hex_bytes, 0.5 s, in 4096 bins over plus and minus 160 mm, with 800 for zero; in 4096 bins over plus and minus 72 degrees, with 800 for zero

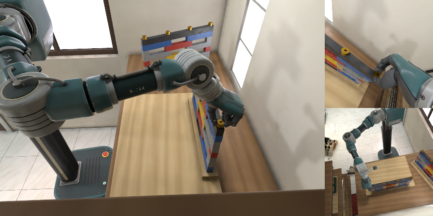R 158 445 399, -2 100 0, 100 2 9, 14, tips 15 32 124, 24 61 125, 7 61 125, -10 40 61, -21 40 55. Base. Camera 743, -1 70 72, 100 2 0

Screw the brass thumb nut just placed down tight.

8088118047F9808DCAFFF8008187F48008008007F77EF7F280280B7DE7FB8127DD800800800
